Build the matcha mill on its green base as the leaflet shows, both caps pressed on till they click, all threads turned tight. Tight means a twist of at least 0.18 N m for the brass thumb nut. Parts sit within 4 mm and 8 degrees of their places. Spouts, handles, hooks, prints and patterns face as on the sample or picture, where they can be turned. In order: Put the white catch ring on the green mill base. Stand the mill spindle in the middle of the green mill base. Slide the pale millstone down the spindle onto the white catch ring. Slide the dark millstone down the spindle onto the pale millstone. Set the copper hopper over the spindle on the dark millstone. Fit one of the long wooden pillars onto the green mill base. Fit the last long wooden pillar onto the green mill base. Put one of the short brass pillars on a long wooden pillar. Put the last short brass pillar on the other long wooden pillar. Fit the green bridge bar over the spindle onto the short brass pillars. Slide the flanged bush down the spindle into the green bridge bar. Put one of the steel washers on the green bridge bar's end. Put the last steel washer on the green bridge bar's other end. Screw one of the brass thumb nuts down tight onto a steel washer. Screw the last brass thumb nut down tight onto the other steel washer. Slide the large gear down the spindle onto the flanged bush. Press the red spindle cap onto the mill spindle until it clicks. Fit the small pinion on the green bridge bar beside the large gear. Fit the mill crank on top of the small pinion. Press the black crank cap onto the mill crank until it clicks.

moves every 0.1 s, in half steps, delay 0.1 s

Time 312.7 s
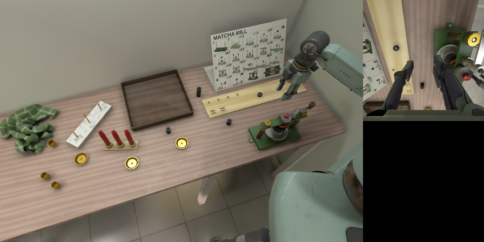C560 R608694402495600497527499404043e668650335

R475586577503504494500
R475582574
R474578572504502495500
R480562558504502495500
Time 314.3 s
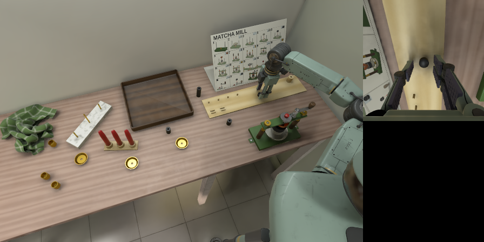C560 R600726427500600500523500403043e656663356

R500510500
hold
R500500500
R500500500500500500468
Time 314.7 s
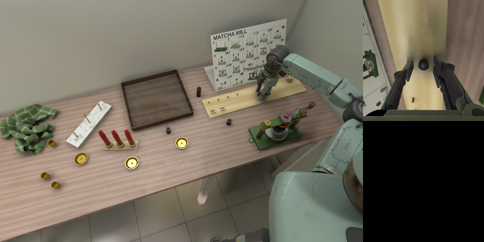C560 R600728427500600500523500403043e656665356

hold
hold
hold
hold
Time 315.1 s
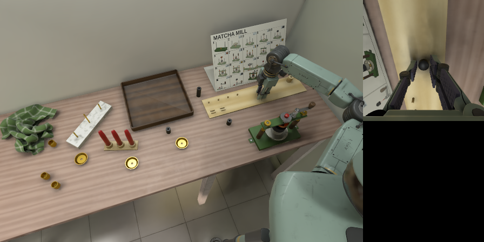C560 R600728427500600500523500403024e656665356

hold
hold
hold
hold
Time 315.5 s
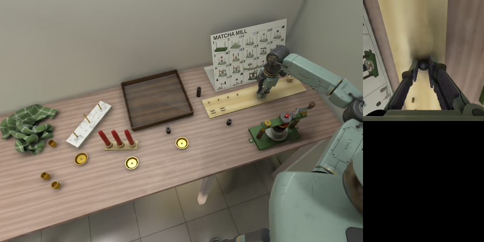C560 R600728427500600500523500403021e656665356

hold
R500480500
R501456497
R505430481
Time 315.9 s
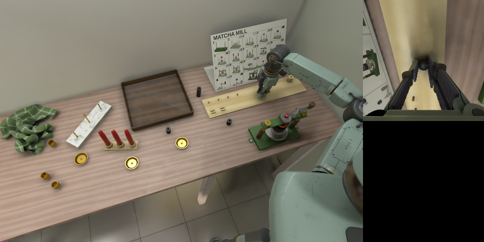C560 R600726427500600500523500403021e656664356

R511420459e519464469
R514414439
R516420427
R519424420e535462443
